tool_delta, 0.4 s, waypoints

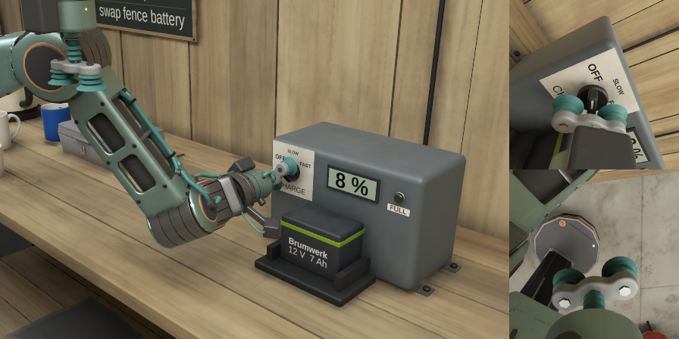R -193 139 626, 0 100 0, 82 0 -58, 40. L 55 360 938, 68 -1 74, 47 -77 -44, 40. Camera 510, 0 35 94, 100 -1 0

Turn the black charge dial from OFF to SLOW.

R501500500 L500500501500499576500
